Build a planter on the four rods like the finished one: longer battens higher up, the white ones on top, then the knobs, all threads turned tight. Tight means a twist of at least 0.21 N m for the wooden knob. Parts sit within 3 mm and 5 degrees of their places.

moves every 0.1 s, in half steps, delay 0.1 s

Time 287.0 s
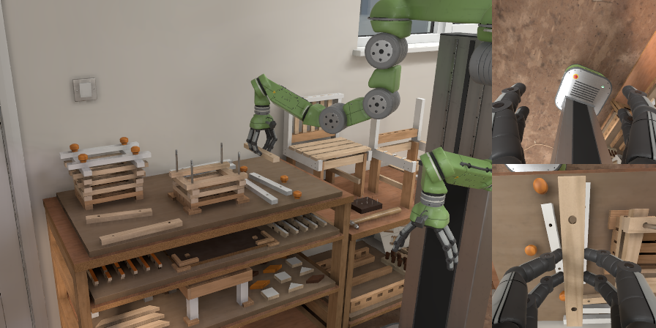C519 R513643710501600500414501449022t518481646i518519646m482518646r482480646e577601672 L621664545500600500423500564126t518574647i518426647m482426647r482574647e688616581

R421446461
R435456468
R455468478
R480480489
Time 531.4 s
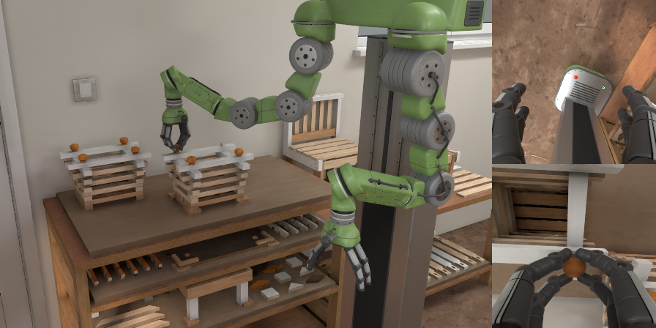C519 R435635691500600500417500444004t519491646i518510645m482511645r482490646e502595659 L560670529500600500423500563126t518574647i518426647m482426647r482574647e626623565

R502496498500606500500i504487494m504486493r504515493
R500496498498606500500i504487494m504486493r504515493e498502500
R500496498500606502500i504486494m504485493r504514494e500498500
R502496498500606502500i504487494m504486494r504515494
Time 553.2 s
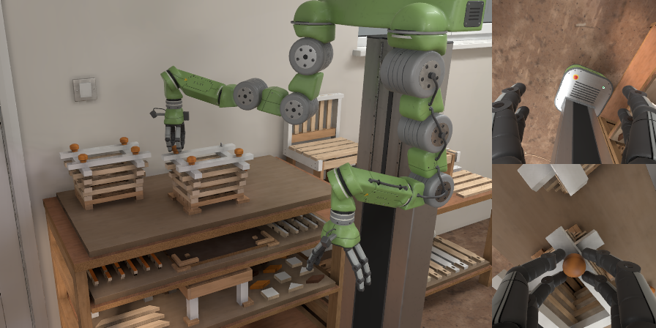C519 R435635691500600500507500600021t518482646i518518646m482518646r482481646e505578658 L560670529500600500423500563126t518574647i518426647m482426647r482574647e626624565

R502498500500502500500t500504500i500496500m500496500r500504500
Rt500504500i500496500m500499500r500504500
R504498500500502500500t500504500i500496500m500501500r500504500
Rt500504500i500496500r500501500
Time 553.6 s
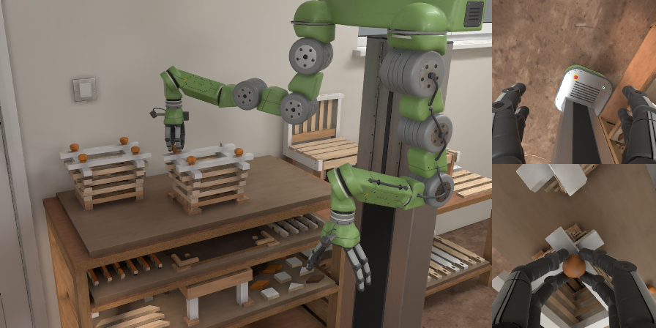C519 R435635691500600500509500600011t518487646i518514646m482515647r482486646e505578658 L560670529500600500423500563126t518574647i518426647m482426647r482574647e626624565

R502498498500506502500t500501499i500497499m500496499r500503499
R502498498500532502500t500505498i500492497m500490497r500508497
R504498500500562500500t500507497i500487494m500486495r500513495
R504498500500586500500t500507497r500511495
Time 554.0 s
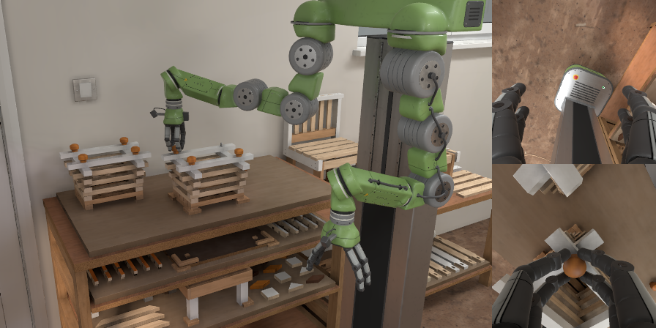C519 R435635690499600500519500598007t518489646i518512646m482514646r482488646e505579657 L560670529500600500423500563126t518574647i518426647m482426647r482574647e626624565

R502496498500602500500i500490495m500490496
R504496498500608500500t500507497i500489495m500489496r500512495
R504496498500608500500t500508496i500487494m500487494r500513494
R504496498500608500500t500509495i500485493m500485493r500515493
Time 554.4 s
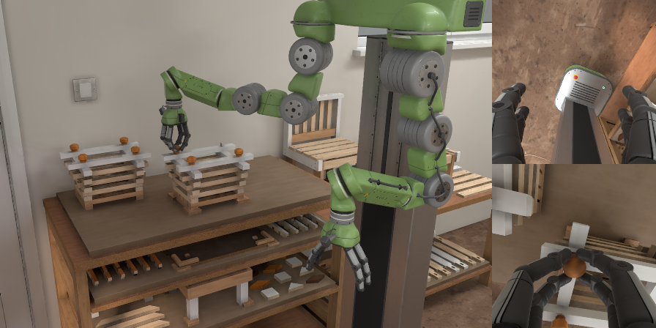C519 R435635691500600500579500561004t519490645i518510646m482512646r482489646e504583658 L560670529500600500423500563126t518574647i518426647m482426647r482574647e626624565

R502496498500608500500t499509496
R502496498500608500500m500486494
R502496498502608500500
R502496498502608500500
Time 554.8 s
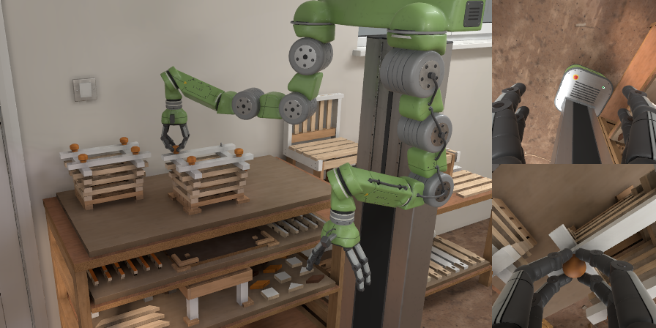C519 R435635691500600500599500486003t519491645i518510645m482512645r482490645e504587658 L560670529500600500423500563126t518574647i518426647m482426647r482574647e626624565

R502496498500608500500
R502496498500608500500
R502496498500608500500
R502496498500608500500
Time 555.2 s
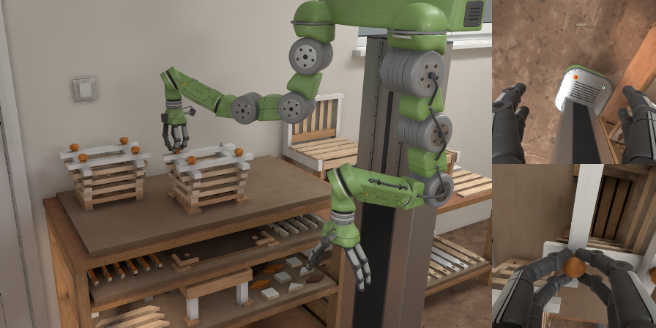C519 R435635691501600500558500418003t519491645i518510645m482512645r482490645e503591658 L560670529500600500423500563126t518574647i518426647m482426647r482574647e626624565

R502496498500610500500
R502496498500610500500
R502496498500608500500
R502496498500608500500e496504500
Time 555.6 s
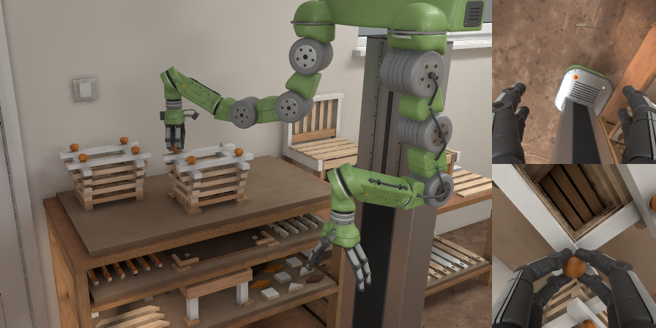C519 R435635691501600500480500402003t519491645i518510645m482511645r482490645e502595659 L560670529500600500423500563126t518574647i518426647m482426647r482574647e626624565

R502496498500608500500e498498500
R502496498500608500500e498498500
R502496498500608500500e500498500
R502496498500608500500
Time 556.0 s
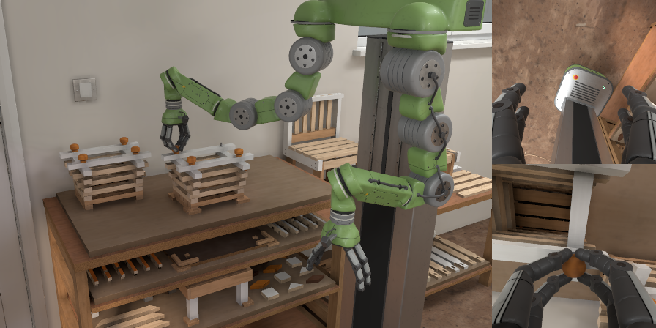C519 R435635691501600500415500447003t519490645i518509645m482511645r482490645e502596659 L560670529500600500423500563126t518574647i518426647m482426647r482574647e626623565

R502496498500608500500e498502500
R502496498502608500500e500500500
R502496498502608500500e500500500
R502496498500608502500e500500500
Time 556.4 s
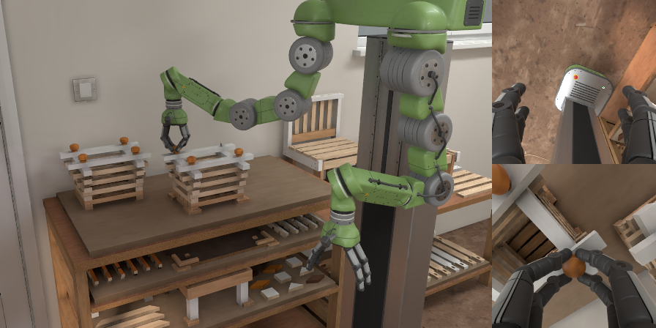C519 R435636691501600499401501514003t519491645i518509645m482511645r482490645e501596659 L560670529500600500423500563126t518574647i518426647m482426647r482574647e626623565

R502496500500606502500
R502496500500598500500
R502496498500582500500
R502496498500548500500
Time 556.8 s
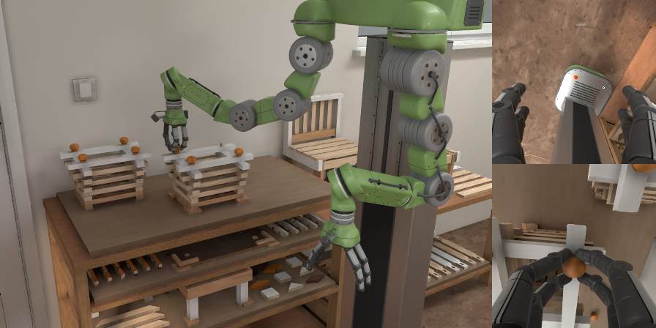C519 R435636691500600500441500580003t519491645i518509645m482511645r482490645e501597659 L560670529500600500423500563126t518574647i518426647m482426647r482574647e626623565

R502496498500518500500
hold
hold
Rt499505498i501491496m501492497r501509496
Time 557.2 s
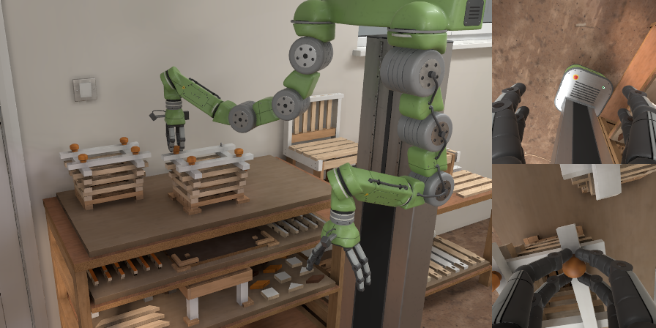C519 R435636691500600500468501595003t519491645i518510645m482512645r482490645e501598659 L560670529500600500423500563126t518574647i518426647m482426647r482574647e626623565

R502496498500498502500t500502499i500497499m500497499r500503499
Rt500499500i500501500m500501500r500499500
R502496500500492500500t500499500i500501500m500501500r500499500
R502498500500466500500t500498500i500501500m500501500r500499500e502486498 Le500502500
R502498498500436500500t500498500i500502500m500502500r500498500
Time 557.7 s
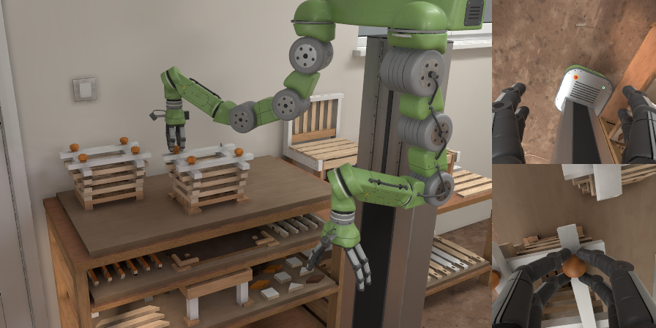C519 R435635691500600500465500594007t519489646i518512646m482513646r482488646e501598659 L560670529500600500423500563126t518574647i518426647m482426647r482574647e626623565

R504498498500412500500t500494500i500505500m500505500r500496500
R502498500500398500500t500493501i500506500m500506500r500495500
R502498500500392500500i500506500m500506500r500495500
R504498498500392500500i500503500m500502500r500497500
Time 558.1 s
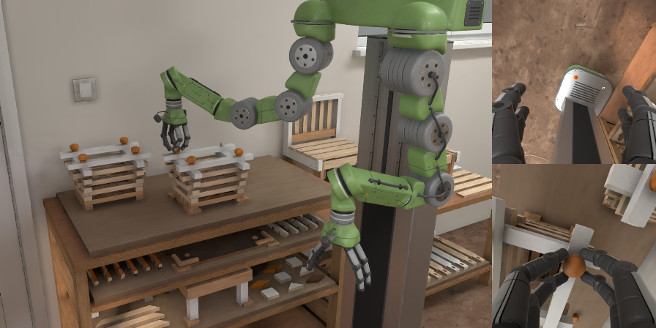C519 R435635691500600499418500557016t519484646i518516646m482518646r482483646e502595659 L560670529500600500423500563126t518574647i518426647m482426647r482574647e626623565

R504498498500392500500r500499500
R504498500500392500500t499500500
R502498500500392500500
R502498500500392500500
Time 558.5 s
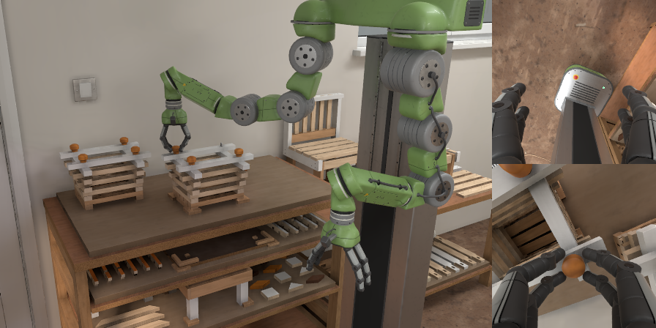C519 R435635690500600500402500480022t519481647i518519646m482520646r482480646e502592659 L560670529500600500423500563126t518574647i518426647m482426647r482574647e626623565

R502498500500392500500e506476498 Le500502500
R504498500500392500500
R504498498500392500500
R504498498500392500500
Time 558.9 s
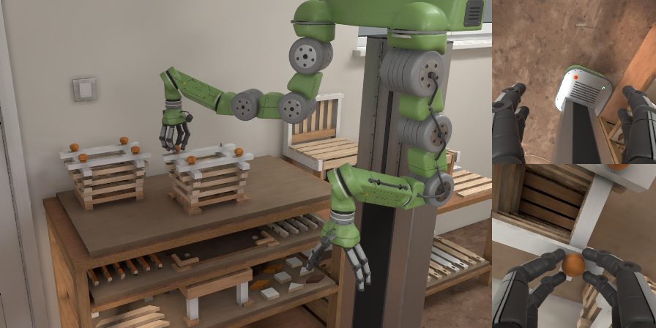C519 R435635691501600500447500415022t518481646i518519646m482520646r482480646e503587658 L560670529500600500423500563126t518574647i518426647m482426647r482574647e626623565

R502498500500392500500
R502498500500392500500
R502496500498390500500
R504498500500392500500
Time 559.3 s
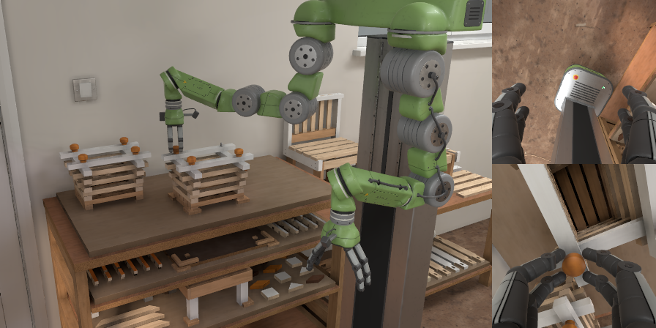C519 R435635691501600500525500403022t518481646i518519646m482520646r482480646e504584658 L560670529500600500423500563126t518574647i518426647m482426647r482574647e626623565

R504496498500392502500e506478498 Le498500500
R504498498500392500500
R502496500500392500500e500492500
R502498500500392500500e500504500
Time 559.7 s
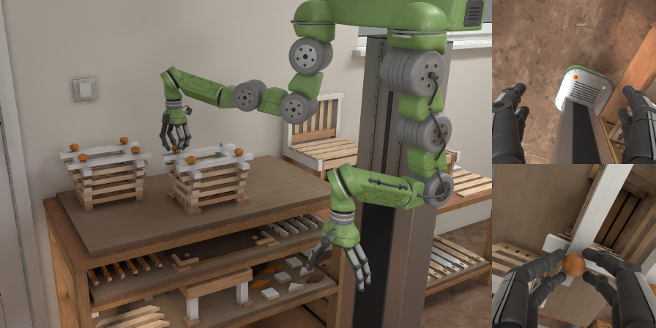C519 R435635690500600500582500443022t518481646i518519646m482520646r482480646e505579658 L560670529500600500423500563126t518574647i518426647m482426647r482574647e626623565

R502498500500392500500
R502498498500390500500e502498500
R504496498500390502500e502504500 Le502494502
R504498498498392502500e502510500
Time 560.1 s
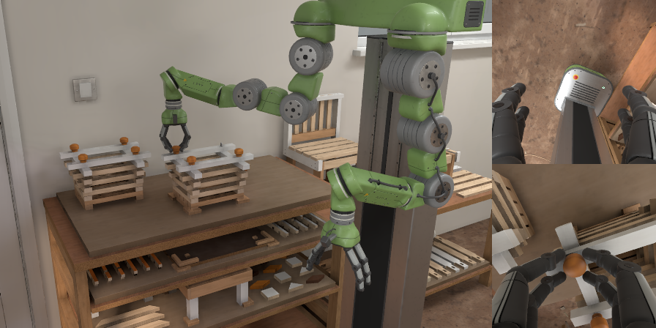C519 R435635691500600501595499531022t518481646i518519646m482520646r482480646e504579657 L560670529500600500423500563126t518574647i518426647m482426647r482574647e626624565

R504498500500392500500
R504500500500394500500e498500500
R502496500500404500500
R502498500500418500500
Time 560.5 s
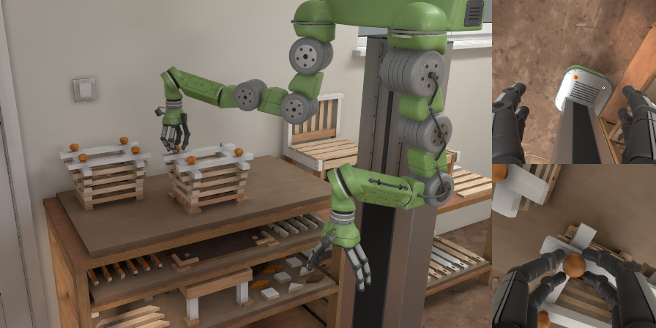C519 R435635690500600500544500590022t518481646i518519646m482520646r482480646e505580657 L560670529500600500423500563126t518574647i518426647m482426647r482574647e626623565

R502496498500450500500
hold
hold
hold
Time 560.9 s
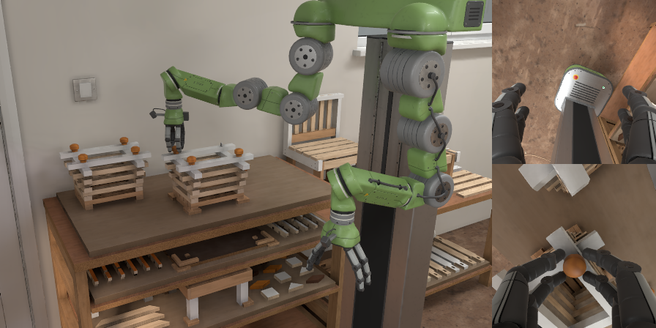C519 R435635690500600500506500600022t518481646i518519646m482520646r482480646e505578657 L560670529500600500423500563126t518574647i518426647m482426647r482574647e626624565

Rt500505500i500496500m500496500r500504500
hold
R504498500500502500500r500504500
Rt500505500i500496500m500496500r500504500
Rt500505500i500496500r500504500
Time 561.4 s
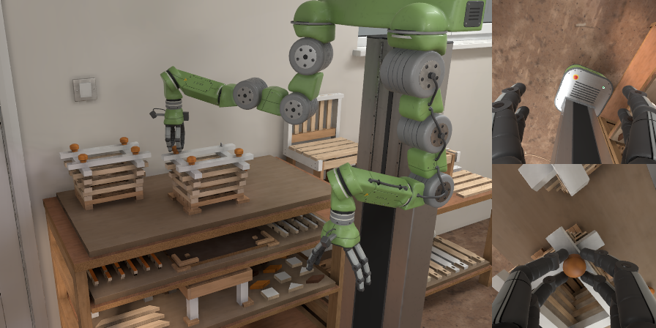C519 R435635691500600500507500600014t518486646i518516646m482516646r482484646e505578658 L560670529500600500423500563126t518574647i518426647m482426647r482574647e626624565

R502498500500502500500t501500500i500496500m500496500r500504500
Ri500499500m500501500r500504500
R504498500500506502500t500504499i500497499m500497499r500503499
R504498498500530502500t500509497i500491496m500491496r500510496
